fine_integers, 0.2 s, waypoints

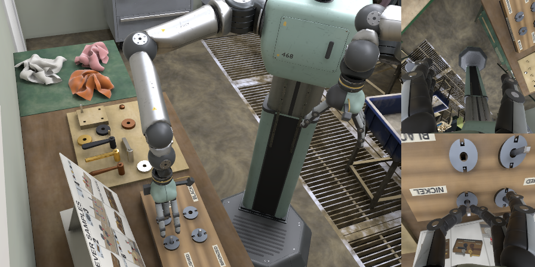R 565 -300 81, 6 5 -100, 79 60 8, 2, tips 0 -11 145, 23 78 145, 0 9 146, -23 79 145. L 394 116 428, 0 0 -100, 0 -100 0, 126, tips 0 76 145, 23 -74 147, 0 -74 147, -23 -74 147. Base. Camera 1307 -10 1160, -71 -18 -68, -31 95 6
56491,-30004,8143,13784,27814,1129,236,0,-1070,14465,2303,7776,14526,0,936,14615,-2303,7854,14463,39425,11646,42784,-31407,-5,32,12610,0,7575,14486,2303,-7408,14653,0,-7408,14653,-2303,-7408,14653,0,0,0

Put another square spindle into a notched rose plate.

56514,-30025,7033,13786,27806,1125,0,0,107,13968,2303,7824,14501,0,-918,13714,-2303,7819,14479,39438,11641,42779,-31404,-5,14,12610,0,7575,14486,2303,-7408,14653,0,-7408,14653,-2303,-7408,14653,-9,-1,2
